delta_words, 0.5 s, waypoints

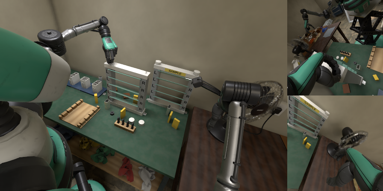R 300 360 338, 3 100 -1, 64 -1 77, 66, tips 15 6 125, 23 87 126, 6 87 126, -10 40 66, -21 39 60. L -186 383 823, 2 100 1, -54 0 84, 20, tips 16 -30 124, 24 -64 125, 6 -66 125, -10 -43 56, -22 -42 51. Base. Camera 721, 6 62 78, 99 -10 0

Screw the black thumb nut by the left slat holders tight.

R right 0 close 1t500500500i500500500m500500500r500500499l500500500 L right 2 up 1 tipnear 1 ccw 39 open 5t500502500i500498500m500497500r499500500l500500500 B500500500
